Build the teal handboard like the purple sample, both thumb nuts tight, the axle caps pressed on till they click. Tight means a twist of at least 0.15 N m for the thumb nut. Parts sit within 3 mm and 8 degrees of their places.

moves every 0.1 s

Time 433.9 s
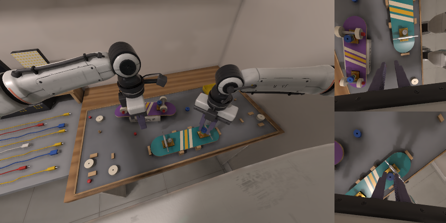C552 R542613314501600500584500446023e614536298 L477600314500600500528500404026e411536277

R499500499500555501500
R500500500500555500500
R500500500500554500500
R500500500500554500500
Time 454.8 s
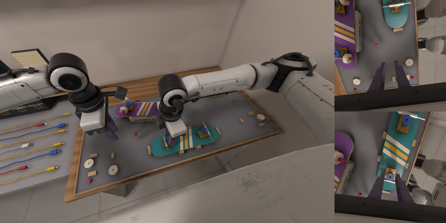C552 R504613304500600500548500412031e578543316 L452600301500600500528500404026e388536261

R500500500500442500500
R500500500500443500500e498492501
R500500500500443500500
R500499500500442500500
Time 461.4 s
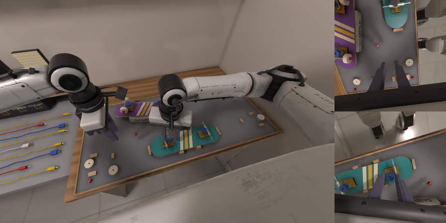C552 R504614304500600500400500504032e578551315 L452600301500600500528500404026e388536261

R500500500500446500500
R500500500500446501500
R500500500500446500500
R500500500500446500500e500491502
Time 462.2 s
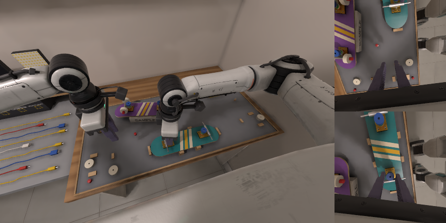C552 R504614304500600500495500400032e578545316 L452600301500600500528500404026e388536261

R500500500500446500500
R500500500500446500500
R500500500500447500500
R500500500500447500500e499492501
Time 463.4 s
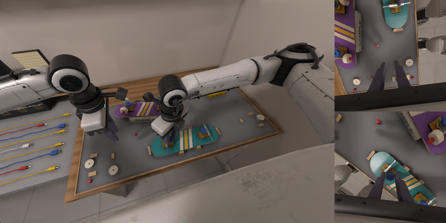C552 R504614304500600500557500582032e577538317 L452600301500600500528500404026e388536261

R500500500500446500500e499493501
R500500500500450501500
R500499500501469500500
hold
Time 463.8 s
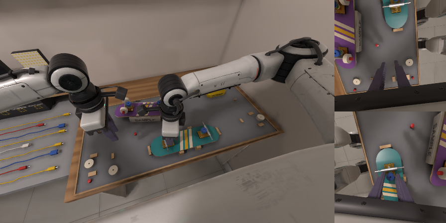C552 R504614304500600500504500600032e577535317 L452600301500600500528500404026e388536261

R500500500500499500500
hold
hold
R500500500500500500482
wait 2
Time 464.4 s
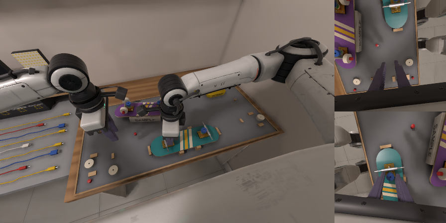C552 R504614304500600500502500600032e577535318 L452600301500600500528500404026e388536261

hold
hold
hold
R500500500500504500500
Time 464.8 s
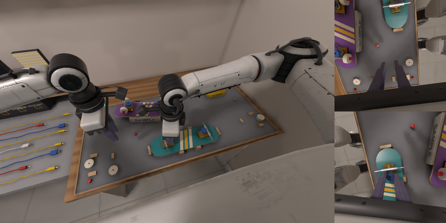C552 R504614304500600500502500600024e577535317 L452600301500600500528500404026e388536261

R500500500500523500500
R500500500500543500500
R500500500500552500500
R500500500500554500500
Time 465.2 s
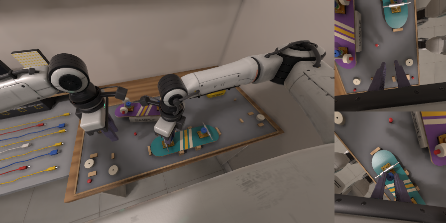C552 R504614304500600500554500584024e577537317 L452600301500600500528500404026e388536261

R500500500500554500500e500502500
R500500500500554500500
R500500500500554500500
R500500500500554500500
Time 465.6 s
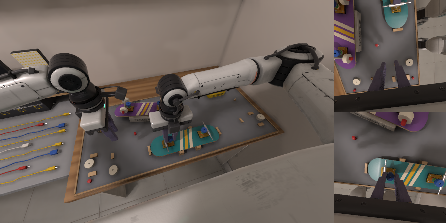C552 R504613304500600500599500517024e577538317 L452600301500600500528500404026e388536261

R500500500500554500500
R500500500500554500500
R500500500500554500500
R500500500500554501500
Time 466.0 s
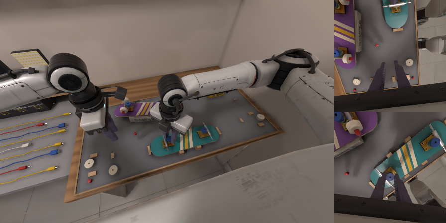C552 R504613304500600500579500439024e578541317 L452600301500600500528500404026e388536261

R499500500500554501500e501504499
R499500500500554500500
R500500500500554500500
R500500499500554501500
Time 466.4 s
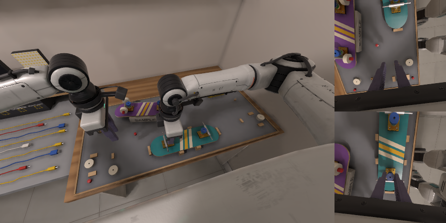C552 R504614304500600500519500402024e578544316 L452600301500600500528500404026e388536261

R500500500500554500500
R500500500500554500500e499505499
R500500500500554500500
R500500500500554500500
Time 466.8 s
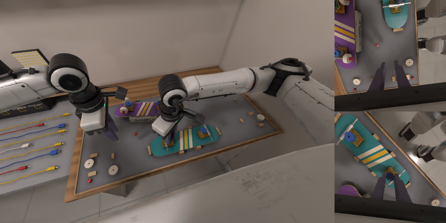C552 R504614304500600500432500426024e578547316 L452600301500600500528500404026e388536261

R500500500500554500500
R500500500500554500500
R500500500500554500500e501505499
R500500500500554500500
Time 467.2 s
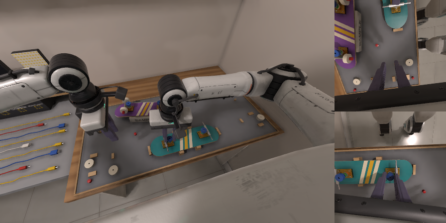C552 R504614304500600500401500490024e578550315 L452600301500600500528500404026e388536261

R500500500500554500500
R500500500500554501500
R500500500500554501500
R500500500500550500500
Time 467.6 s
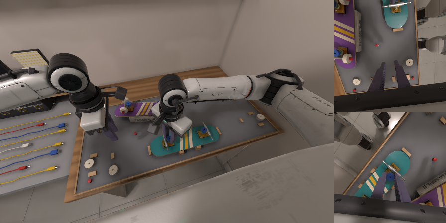C552 R504614304500600500433500574024e578554314 L452600301500600500528500404026e388536261

R500500500500531500500
R500500500500511500500
hold
hold
R500500500500500500514
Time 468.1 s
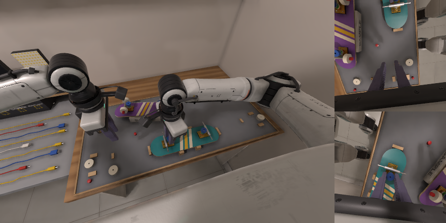C552 R504614304500600500456500590024e578555313 L452600301500600500528500404026e388536261

R500500500500500500508
hold
hold
R500500500500496500500
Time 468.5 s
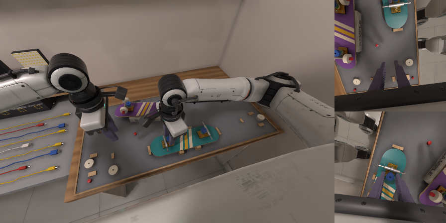C552 R504614304500600500455500589032e578555313 L452600301500600500528500404026e388536261

R500500500500477500500
R500500500500457500500e502490503
R500500500500448500500
R500500500500446500500
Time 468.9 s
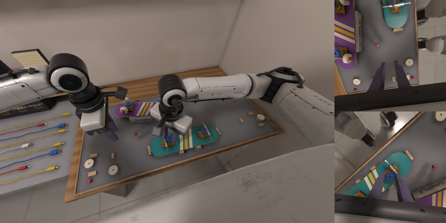C552 R504614304500600500410500544032e578552314 L452600301500600500528500404026e388536261

R500500500500446500500
R501500500500446500500
R500500500500446500500
R500500500500446500500
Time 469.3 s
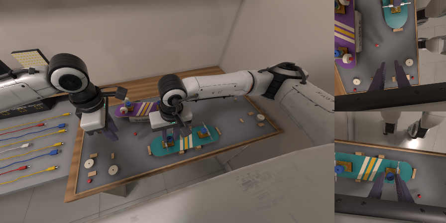C552 R504614304500600500407500464032e578549315 L452600301500600500528500404026e388536261

R500500500500446500500
R500499500500446501500e502489502
R500500500500446501500
R500500500500446500500
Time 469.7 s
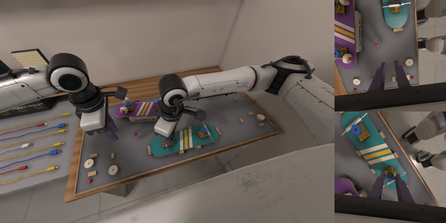C552 R504614304500600500464500407032e578545316 L452600301500600500528500404026e388536261

R500500500500446500500
R500499500500446500500
R500500500500446500500
R500500500500446500500
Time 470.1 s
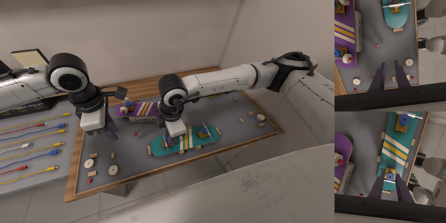C552 R504614304500600500544500410032e578543316 L452600301500600500528500404026e388536261

R500500500500446500500
R500500500500446500500
R500500500500446500500e498493501
R500500500500446500500
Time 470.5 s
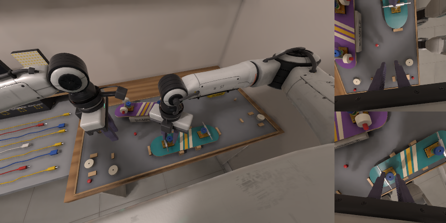C552 R504614304500600500596500472032e578540317 L452600301500600500528500404026e388536261

R500500500500446500500
R500500500500446500500
R500500500500446500500
R500500500500446500500
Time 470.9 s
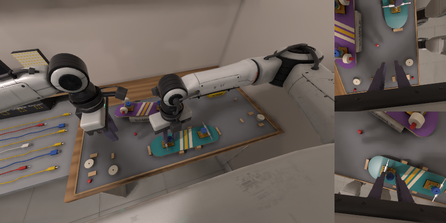C552 R504614304500600500585500552032e578538317 L452600301500600500528500404026e388536261

R500500500501446500500e498492501
R500500500501446500500
R500499500500446500500
R500499500500450500500
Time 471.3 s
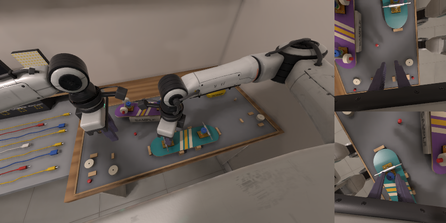C552 R504613304500600500520500598032e577536317 L452600301500600500528500404026e388536261

R500500500500470500500
R500500500500490500500
R500500500
hold
R500500500500500500482
hold
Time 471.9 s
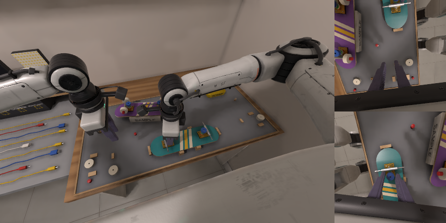C552 R504613304500600500502500600032e577535317 L452600301500600500528500404026e388536261

hold
hold
hold
hold
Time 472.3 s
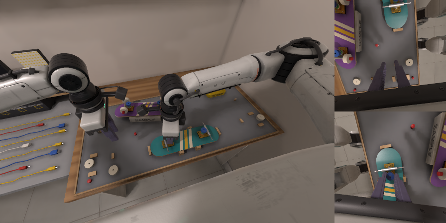C552 R504613304500600500502500600023e577535317 L452600301500600500528500404026e388536261

R500500500500504500500
R500500500500523500500
R500500500500543500500
R500500500500552500500
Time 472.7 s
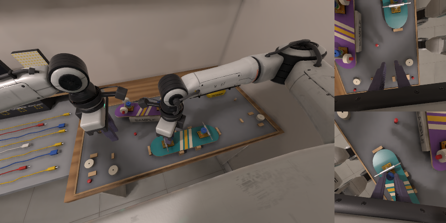C552 R504613304500600500536500593023e577536317 L452600301500600500528500404026e388536261

R500501500500554500500e500501500
R500500500500554500500
R500500500500554500500
R500500500499554500500
